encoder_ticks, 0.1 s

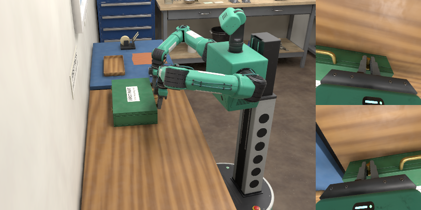R joints 104 85 -109 136 -102 81 -120, 406 -381 68, 17 -3 -99, 13 99 -1, 12. L joints 106 2 -107 108 -90 71 -83, 445 -103 69, 17 -2 -99, 14 99 0, 12. Torso joints 578. Base. Camera 913 1647 1064, -22 -85 -48, -97 26 -1
3230,3020,808,3601,889,2968,679,12,3250,2075,826,3278,1025,2852,1105,12,578,0,0,2048

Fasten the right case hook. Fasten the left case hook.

3228,3019,808,3601,892,2963,679,8,3246,2075,827,3277,1022,2845,1103,8,578,0,0,2048
